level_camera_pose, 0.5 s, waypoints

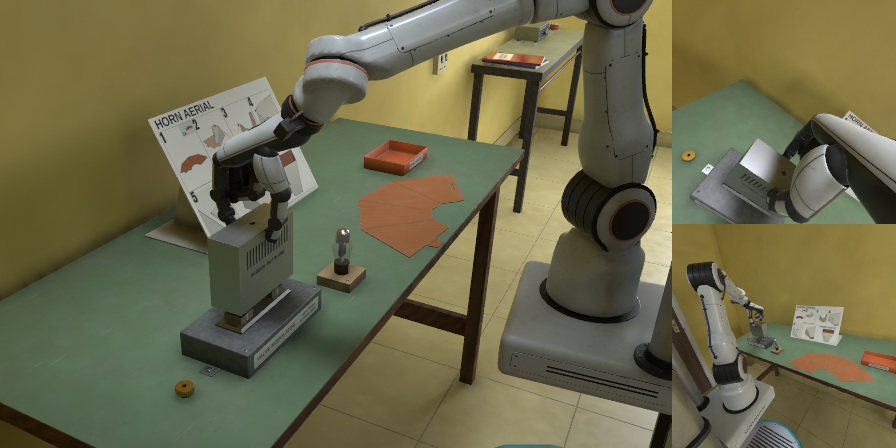R -125 470 970, -1 100 0, -89 -1 46, 32, tips 21 28 176, 21 100 178, 9 62 92, -14 58 82, -30 58 75. Camera 667, 1 43 90, 100 -2 0
R469618492499600500411499546032t500500500i500500500m500500500r500500500l500500500

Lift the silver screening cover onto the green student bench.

R468592493500600500411499546017t502526494i503475493m500502497r500502497l500501498
